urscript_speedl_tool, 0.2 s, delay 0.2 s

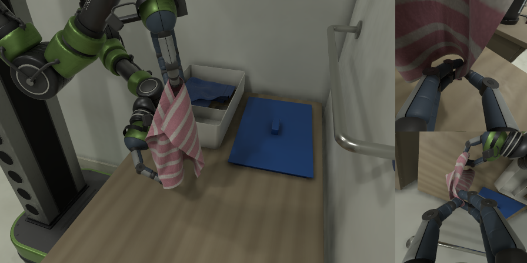R -45 231 489, 17 98 -6, -19 9 98, 0, tips 0 -5 145, 12 3 148, -12 3 148. L -86 474 479, 44 42 -79, -88 0 -48, 0, tips 0 1 144, 12 -5 147, -12 -4 146. Base. Camera 574, 0 58 81, 100 1 0

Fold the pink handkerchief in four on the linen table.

speedl(in_tool([0.000, 0.000, 0.000, 0.00, 0.00, 0.00]), a=5) # right
rq_move(255) # right
set_thumb([0.000, 0.000, 0.000]) # right
set_index([0.000, 0.000, 0.000]) # right
set_middle([0.000, 0.000, 0.000]) # right
speedl(in_tool([0.000, 0.000, 0.000, 0.00, 0.00, 0.00]), a=5) # left
rq_move(255) # left
set_thumb([0.000, 0.000, 0.000]) # left
set_index([0.000, 0.000, 0.000]) # left
set_middle([0.000, 0.000, 0.000]) # left
set_base([0.000, 0.000, 0.00])
